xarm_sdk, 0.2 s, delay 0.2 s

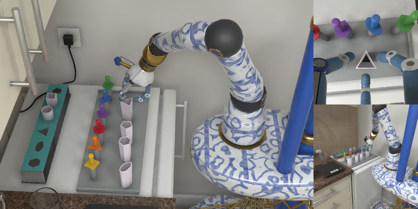R 454 -96 978, 45 -4 -89, -52 -82 -23, 45, tips 0 -30 146, 27 15 146, -27 15 146. Base. Camera 278 1158 2091, 4 -74 -68, -100 -6 0
arm.set_servo_cartesian([454.1, -95.9, 978.5, -165.3, -22.9, -38.4])
arm.set_gripper_position(272)
arm.move_thumb(0.0, -30.4, 146.5)
arm.move_index(26.7, 15.3, 146.5)
arm.move_middle(-26.9, 15.5, 146.4)
base.move(0.0, 0.0, 0.0)

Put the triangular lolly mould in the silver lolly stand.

arm.set_servo_cartesian([454.2, -96.2, 956.6, -165.3, -22.9, -38.4])
arm.set_gripper_position(242)
arm.move_thumb(0.0, -29.2, 146.5)
arm.move_index(25.3, 14.0, 146.5)
arm.move_middle(-25.2, 14.8, 146.5)
base.move(0.0, -0.1, 0.0)
